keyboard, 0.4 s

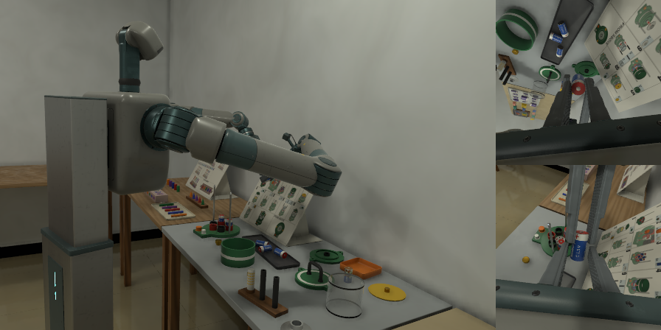R 93 316 1608, -56 62 56, 71 0 71, 37. L 78 293 1623, 43 79 -44, 51 19 84, 25. Base. Camera 1348, 1 16 99, 100 -4 0

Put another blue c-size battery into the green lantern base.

R> d7 f25 s26 k6 q4 l7 L> a47 r12 w16 i4 e2 j3 x25
